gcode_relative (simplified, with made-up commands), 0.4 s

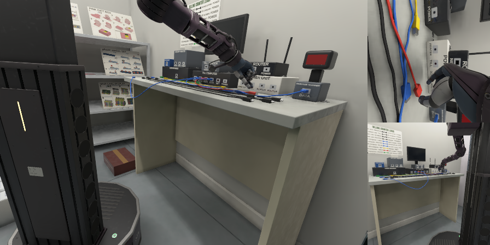R 122 -701 884, -31 -56 -77, 87 -49 0, 19, tips 12 18 104, 13 61 106, 5 37 62, -8 34 55, -18 33 50. Base. Camera -588 -476 939, 95 4 -31, 7 -100 6

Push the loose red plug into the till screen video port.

G91 G1 X-1.1 Y-3.5 Z-19.7 A0.2 B0.4 C-1.5 S18.7
